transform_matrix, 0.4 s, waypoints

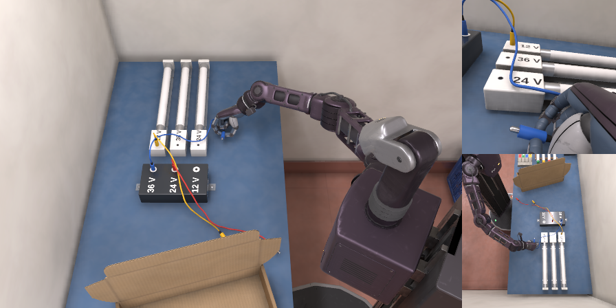R 584 -288 21, -8 52 -85, 99 16 0, 2, tips 14 28 90, 16 47 91, 5 38 53, -8 35 48, -18 34 43. Base. Camera 74 487 1211, 31 -50 -81, -86 -51 -1
matrix: -0.132 0.988 -0.083 0.584 0.843 0.156 0.515 -0.288 0.522 -0.002 -0.853 0.021; gripper: 0.002; thumb: 0.014 0.028 0.090; index: 0.016 0.047 0.091; middle: 0.005 0.038 0.053; ring: -0.008 0.035 0.048; little: -0.018 0.034 0.043
base: 0.000 0.000 0.000

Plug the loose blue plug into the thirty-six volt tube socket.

matrix: -0.132 0.988 -0.082 0.584 0.841 0.156 0.518 -0.288 0.525 0.000 -0.851 0.033; gripper: 0.000; thumb: 0.015 0.036 0.087; index: 0.017 0.040 0.088; middle: 0.005 0.038 0.052
